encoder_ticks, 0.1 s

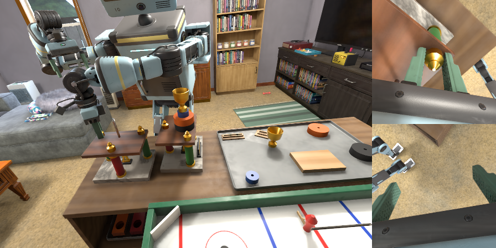R joints 98 61 -36 128 109 -111 8, 361 -266 1140, 12 23 -97, 88 -47 0, 110. L joints 111 -5 -90 56 88 -89 -170, 556 -64 949, 0 0 -100, -78 -62 0, 26. Torso joints 440. Base. Camera 1020 423 1301, -82 -25 -52, -23 97 -10
3163,2742,1634,3509,3291,786,2137,110,3309,1986,1023,2681,3054,1035,109,26,440,0,0,2048

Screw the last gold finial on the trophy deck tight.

3163,2742,1634,3509,3291,786,2137,110,3309,1986,1023,2681,3054,1035,109,37,440,0,0,2048
